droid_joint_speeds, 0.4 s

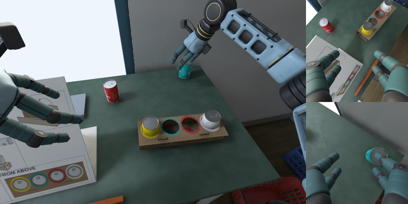R joints 83 44 -65 73 82 -83 84, 636 -249 130, 34 24 -91, 55 -84 -2, 70, tips 18 -43 131, 19 43 131, -19 43 131, -19 -43 131. L joints 109 66 -63 136 -63 85 -67, 328 119 258, 29 -41 -87, -82 -58 0, 70, tips 19 42 131, 19 -44 131, -19 -44 131, -19 43 131. Torso joints 624. Base. Head -12 48. Camera 131 -16 473, 66 -14 -74, -21 -98 0

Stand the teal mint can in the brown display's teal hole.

[0.05, -0.17, 0.00, -0.49, -0.08, 0.06, -0.14, 0.37, 0.000, 0.000, 0.000, 0.000, 0.000, 0.000, 0.000, 0.000, 0.000, 0.000, 0.000, 0.000, 0.00, 0.00, 0.00, 0.00, 0.00, 0.00, 0.00, 0.38, 0.000, 0.000, 0.000, 0.000, 0.000, 0.000, 0.000, 0.000, 0.000, 0.000, 0.000, 0.000, 0.000, 0.000, 0.000, 0.000, 0.00, 0.00]
